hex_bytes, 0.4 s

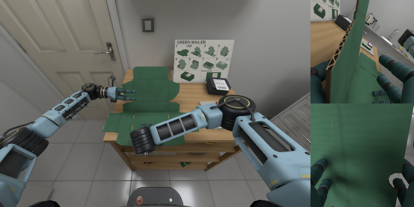R -40 516 240, 0 89 45, 0 45 -89, 103, tips 19 -60 131, 19 60 131, -19 60 131, -19 -60 131. L -113 383 422, 99 12 3, 10 -58 -81, 50, tips 19 33 131, 19 -33 131, -19 -36 131, -19 33 131. Base. Head 0 47. Camera 503, 0 73 68, 100 0 0

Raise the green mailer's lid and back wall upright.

80080080080080080034F8008008008008008008008008008008008007209AC7FA807786A788F4800800800800800800800813805800800800800800800800800
